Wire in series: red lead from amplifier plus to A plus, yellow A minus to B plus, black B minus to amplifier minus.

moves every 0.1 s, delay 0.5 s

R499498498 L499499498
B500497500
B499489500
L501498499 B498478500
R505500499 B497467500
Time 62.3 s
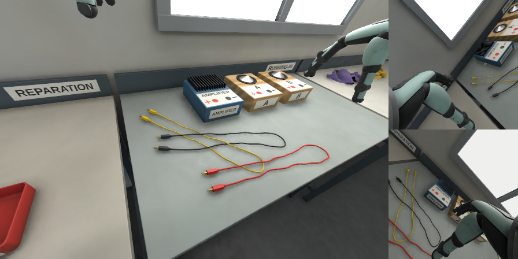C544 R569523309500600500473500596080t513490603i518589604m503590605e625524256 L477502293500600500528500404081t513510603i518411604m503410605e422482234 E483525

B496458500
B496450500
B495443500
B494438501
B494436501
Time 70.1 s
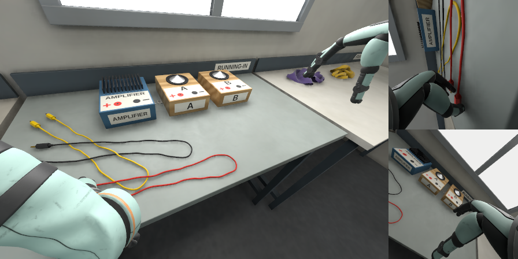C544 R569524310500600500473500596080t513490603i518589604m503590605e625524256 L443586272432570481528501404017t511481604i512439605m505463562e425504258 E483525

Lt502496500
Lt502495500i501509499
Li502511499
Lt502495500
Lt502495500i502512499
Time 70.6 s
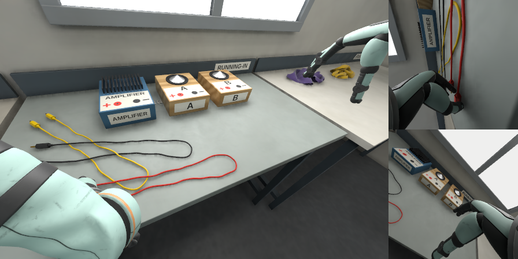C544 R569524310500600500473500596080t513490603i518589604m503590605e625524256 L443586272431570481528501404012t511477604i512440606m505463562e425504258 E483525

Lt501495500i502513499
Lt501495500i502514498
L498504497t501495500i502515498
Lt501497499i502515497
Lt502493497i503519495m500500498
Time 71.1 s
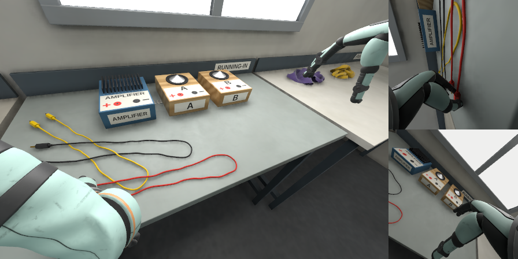C544 R569524309500600500473500596080t513490603i518589604m503590605e625524256 L443586272431570481528502404006t511472605i512442607m505463562e425504258 E483525

Lt502492497i503519495m500500497
L498502496
L498501496t502491497m500500497
L498496497499499498500i502514496m500500497
L498489497500499496500
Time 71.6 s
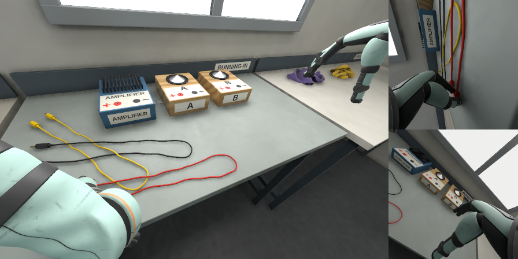C544 R569524309500600500473500596080t513490603i518589604m503590605e625524256 L443586272431570481528502404002t511469605i512445608m505463562e425504257 E483525

L499479498501500492500t501488497i501508498m500500497e474492483
L499470498503500487500t501489497i501505498e460494474
L498467498505500484500t501488497
L497468498505500483500i501507498
L497476498504500487500t501487497
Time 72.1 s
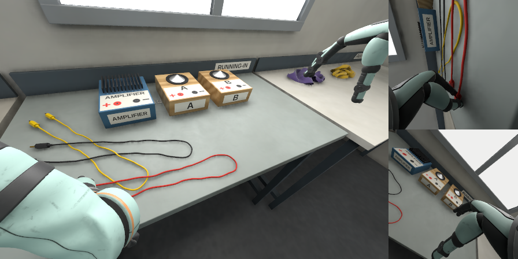C544 R569524309500600500473500596080t513490603i518589604m503590605e625524256 L443585271433571480528500404003t512475606i513454606m505463558e423502255 E483525

L498489499502500494500t501486496i501508497
Lm500499499
L501499500500500500500
L500499499
hold
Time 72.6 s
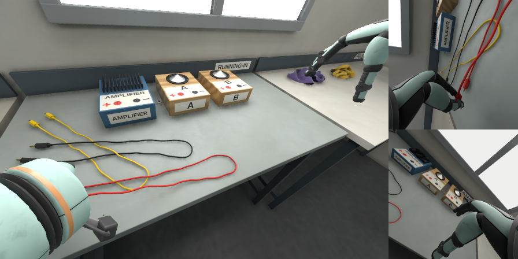C544 R569523309500600500473500596080t513490603i518589604m503590605e626524256 L443570271454588486528500404004t512475606i513454606m505463555e402499239 E483525

hold
hold
hold
hold
L500498500500500499500
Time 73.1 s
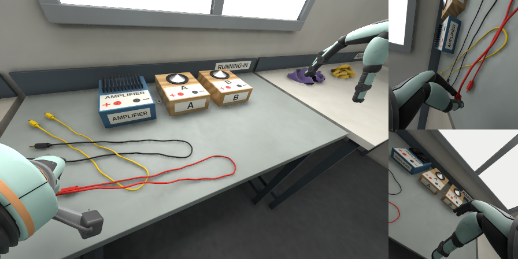C544 R569523309500600500473500596080t513490603i518589604m503590605e625524256 L443569271456589487528500404004t512475606i513454606m505462554e401499238 E483525

L500490510502500494500t503479493i502511496
L499482520504500489500t504475490i503514494m500500499
L497478527504500485500t504475491i503515494
L497477531505500483500t504478492i502515494
L498477533506500482500m500500499
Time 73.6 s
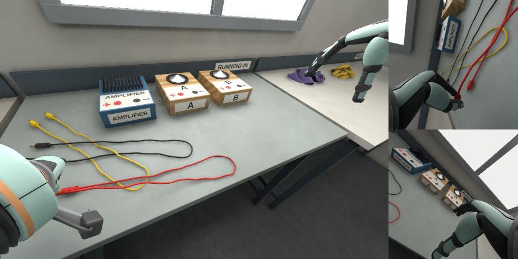C544 R569523309500600500473500596080t513490603i518589604m503590605e626524256 L443569271457589487528500404003t511474605i513454606m505462554e401499238 E483525

L499478534506501482500
L498481535506501482500
L498484536507500482500t507478492
L498487537507500481500
L499490538506500481500
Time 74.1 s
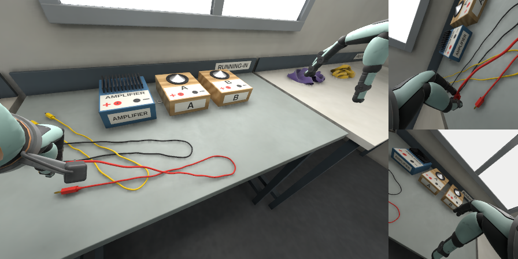C544 R569523309500600500473500596080t513490603i518589604m503590605e626524256 L443559285480598493528499404002t509473605i514454606m505462553e391506232 E483525

L499493539506500482500
L499495540506500482500
L499498539506500481500
L500501539507500481500t508478492i502514494
L500504539507500481500
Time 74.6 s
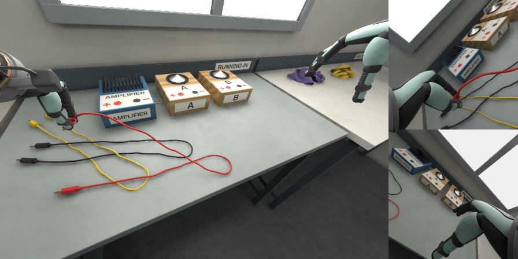C544 R569523309500600500473500596080t513490603i518589604m503590605e626524256 L443551306514599503528499404002t510473605i514454606m505462553e387515233 E483525

L500507539506500482500
L500511535506500483500t505479492i503518493
L501514531505500484500
L501518523504500489500
L501518514502500494500
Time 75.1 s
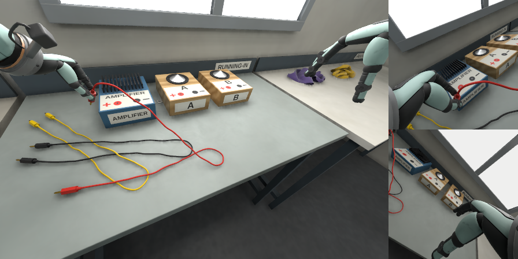C544 R569523309500600500473500596080t513490603i518589604m503590605e626524256 L444549328547588513527500404002t511472605i514453607m505462553e388525240 E483525

L502511506t500483494i503518494
L501504501t499488496i502513496
L501500499t499490497i502512497
Lt499490497
hold
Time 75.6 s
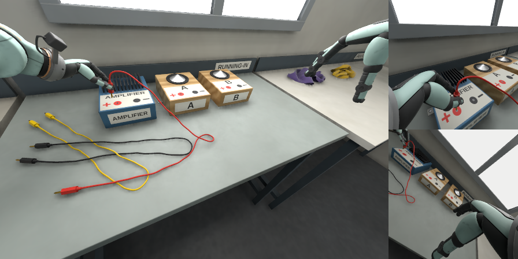C544 R569523309500600500473500596080t513490603i518589604m503590605e626524255 L444556345567572519527500404001t515470605i513450607m505462553e391538247 E483525

hold
hold
Lt501487496m500500501
hold
hold
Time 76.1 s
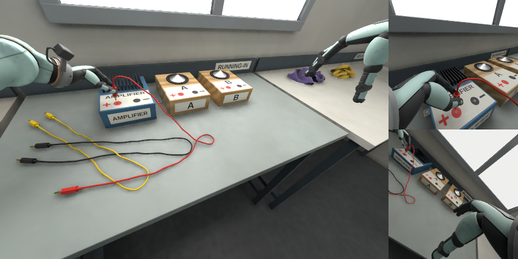C544 R569523309500600500473500596080t513490603i518589604m503590605e626524256 L445559347568571519527500404002t513471605i513451607m505462553e391539248 E483525

hold
hold
hold
L502502496
L505505493
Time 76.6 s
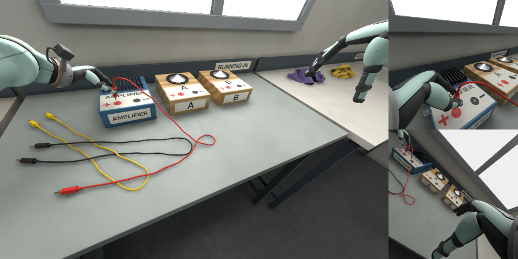C544 R569523309500600500473500596080t513490603i518589604m503590605e626524255 L445559347568571519527500404002t512471605i513451607m505462553e391539248 E483525

L503505496
L499503500
L497502501
L498501501
L498500501
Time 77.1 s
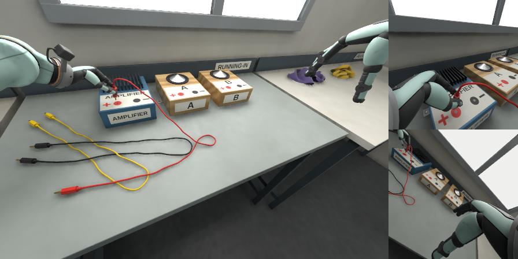C544 R569523309500600500473500596080t513490603i518589604m503590605e626524255 L446560346568571519527500404002t511471605i513451607m505462554e391539247 E483525

L498500501
L498501499
L499502497
L498502496t500485495i502513496m500500499
L498503496t500483494i502514495
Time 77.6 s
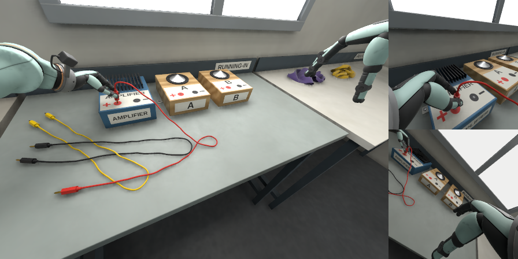C544 R569523309500600500473500596080t513490603i518589604m503590605e626524256 L445562346568571519527500404002t513471605i513451607m505462554e391540248 E483525

Lt500481493i502516494
Lt500480492i502518493
Lt500480492i503520492
L499501498500500500500
L499502498t501477490i504524490
